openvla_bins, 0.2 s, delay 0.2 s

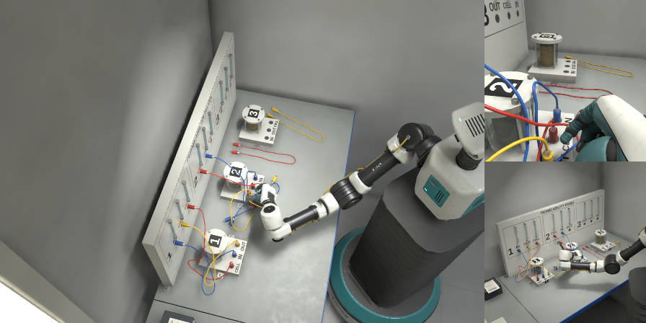R 51 134 1898, -46 13 88, 43 -83 35, 14, tips 15 26 124, 15 68 125, 6 43 74, -10 40 66, -22 39 59. Base. Camera 1762, -1 -53 -85

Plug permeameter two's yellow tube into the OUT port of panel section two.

128 116 110 139 138 98 0 128 129 128 128 127 128 128 127 128 128 128 129 128 128 128 128 128 128
